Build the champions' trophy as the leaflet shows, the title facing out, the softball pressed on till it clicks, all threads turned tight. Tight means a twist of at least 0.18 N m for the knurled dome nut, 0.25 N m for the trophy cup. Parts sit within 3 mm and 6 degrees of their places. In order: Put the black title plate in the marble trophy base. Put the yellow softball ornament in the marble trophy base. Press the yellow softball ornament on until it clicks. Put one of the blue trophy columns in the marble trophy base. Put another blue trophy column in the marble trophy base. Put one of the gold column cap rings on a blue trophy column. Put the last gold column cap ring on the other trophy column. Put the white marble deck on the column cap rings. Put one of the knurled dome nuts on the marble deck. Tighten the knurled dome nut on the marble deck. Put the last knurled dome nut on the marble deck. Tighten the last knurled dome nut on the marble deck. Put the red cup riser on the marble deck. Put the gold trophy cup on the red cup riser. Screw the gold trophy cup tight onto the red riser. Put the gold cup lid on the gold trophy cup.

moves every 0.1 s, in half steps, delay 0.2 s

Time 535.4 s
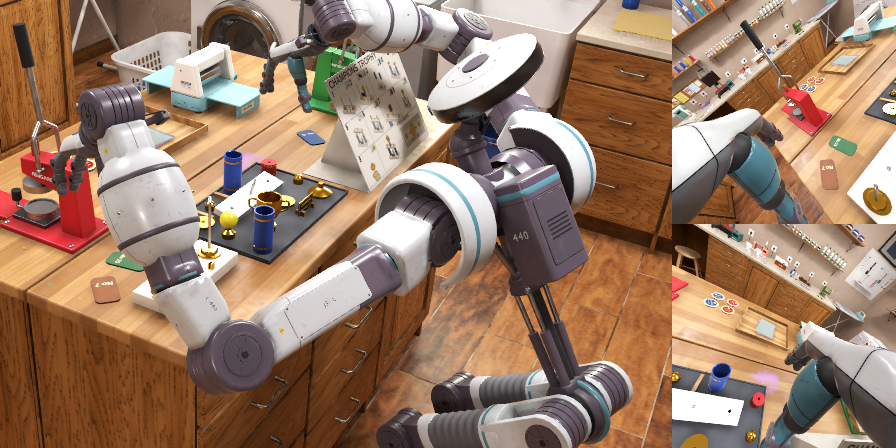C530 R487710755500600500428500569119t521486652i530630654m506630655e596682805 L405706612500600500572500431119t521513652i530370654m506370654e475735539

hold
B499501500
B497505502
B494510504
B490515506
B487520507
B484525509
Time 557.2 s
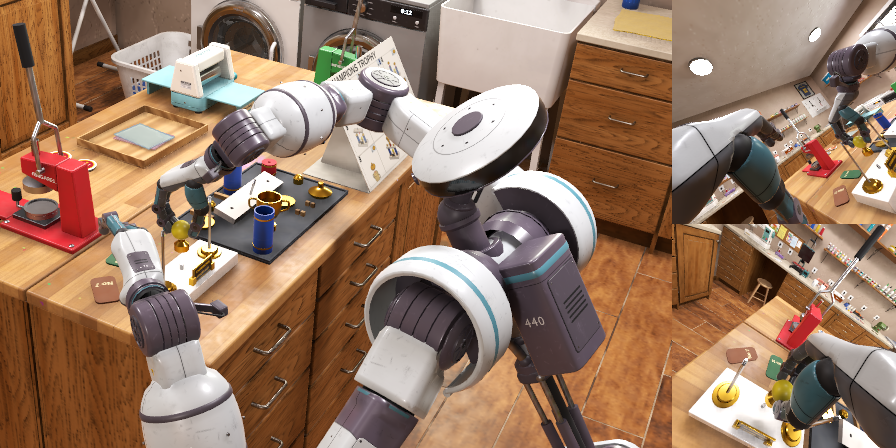C530 R442740641500600500410500544030t521534653i533584654m508583654e539694719 L429713568463566565533575443119t521514652i530370654m506370654e495795476

R500512500
hold
R500500500
hold
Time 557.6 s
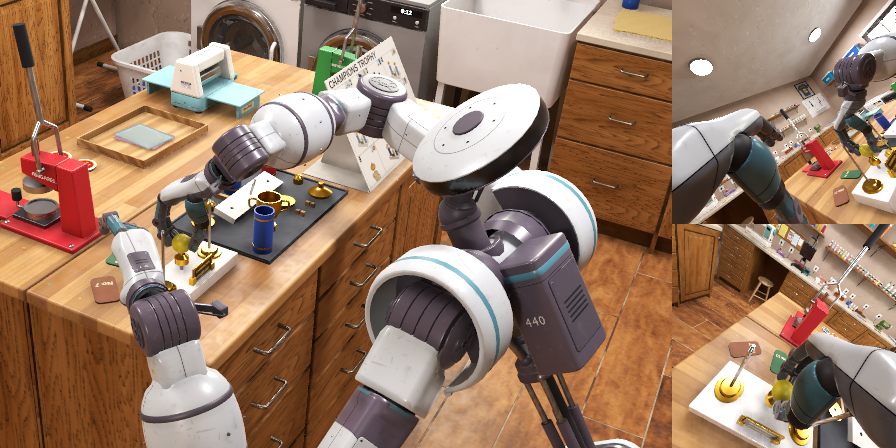C530 R442744641500600500410500544030t521534653i533584654m508583654e539696720 L429713568463566565533575443119t521514652i530370654m506370654e495795476

hold
R500502500
R500506500502500502500
R500508498
R500508498502500500500
R500506500
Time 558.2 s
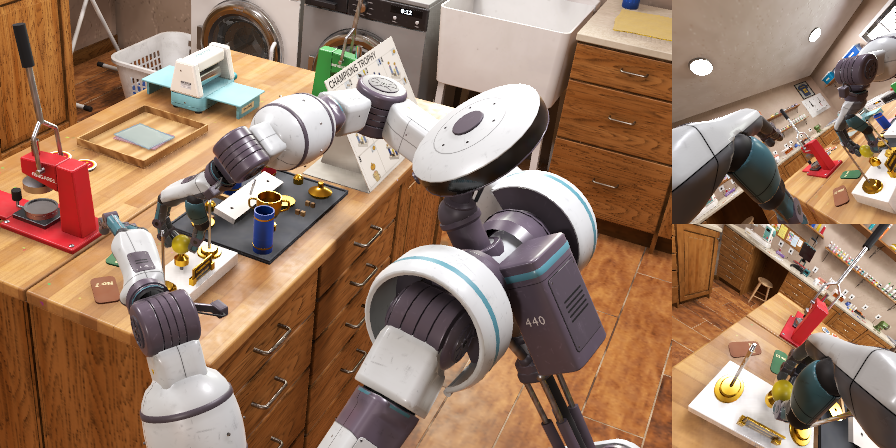C530 R442745640499600501410499544030t521534653i533584654m508583654e539697720 L429713568463566565533575443119t521514652i530370654m506370654e495795476

R500506500
R500508500
R500510500
R500510500
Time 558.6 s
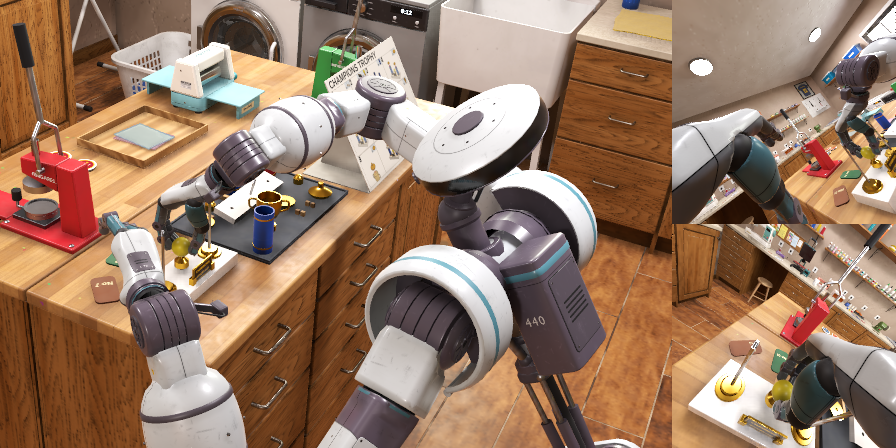C530 R442746640499600501410499544030t521534653i533584654m508583654e538698719 L429713568463566565533575443119t521514652i530370654m506370654e495795476

R500508500
hold
hold
Rt501512497i499494499m500494498
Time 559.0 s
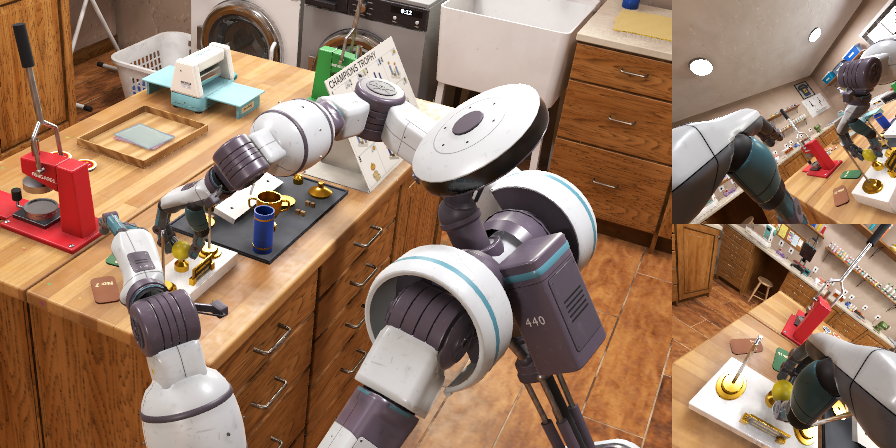C530 R442748640499600501410499544031t521533653i533585654m508584654e538699720 L429713568463566565533575443119t521514652i530370654m506370654e495795476

Rt500504499i500498499m500498499
Rt500499500i500501500m500501500
hold
Rt500499500i500501500m500501500
R500498500i500501500m500501500
R500482500t500498500i500502500m500502500
R500464500498500500500t500498500i500502500m500502500
R500462500t500497500m500502500
R500472500498500498500e502482498
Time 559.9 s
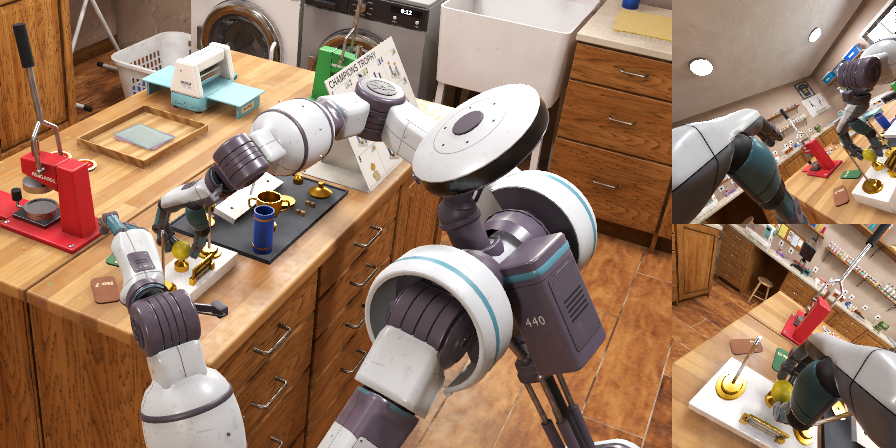C530 R442745640499600501410499544036t521531653i534587654m508586654e538697719 L429713568463566565533575443119t521514652i530370654m506370654e495795476

R500486500i500499500e501482496 L500500500
R500494500e500492498
Rt501499501i500500501
Rt501501501m501498500
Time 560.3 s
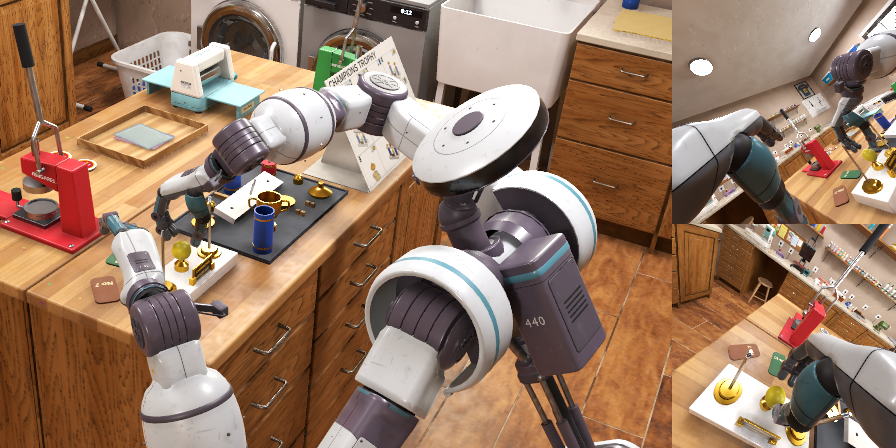C530 R442740640500600500410500544039t521529653i534588654m508588654e539694719 L429713568463566565533575443119t521514652i530370654m506370654e495795476

Rt501505500i500496500m501495500
Rt500508500i500492500m500492500
Rt500510500i500490500m500490500
Rt500511500i500490500m500493500
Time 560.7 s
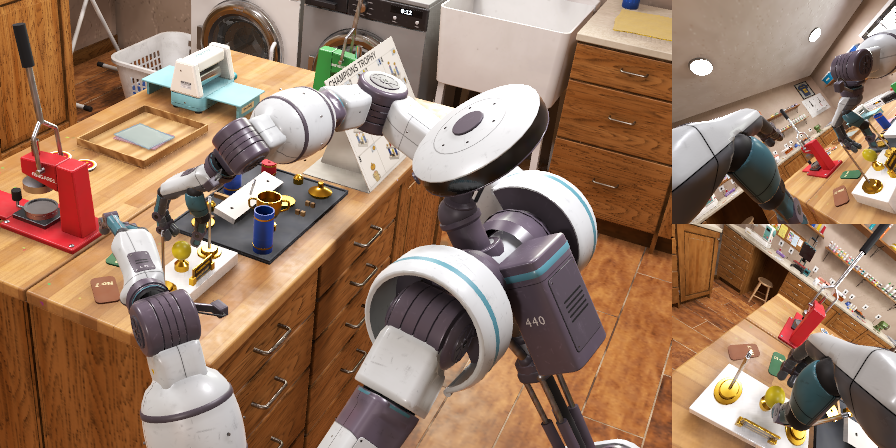C530 R442740640500600500410500544034t521531653i534586655m509584655e539694719 L429713568463566565533575443119t521514652i530370654m506370654e495795476

Rt500504500i500494500m500495500
Rt500504500i500495500m500496500
Rt500503499i500497499m500498499
Rt501512497i499493498m499494498
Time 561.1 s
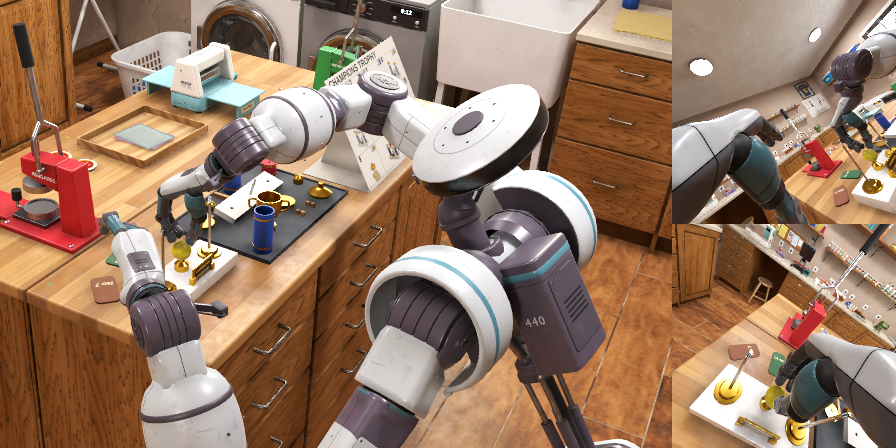C530 R442740640500600500410500544014t522541653i534575655m509575655e539694719 L429713568463566565533575443119t521514652i530370654m506370654e495795476

Rt500500499i500499500m500499500
Rt500505498i500497499m500497499
Rt499495502i500503501m500502501
hold
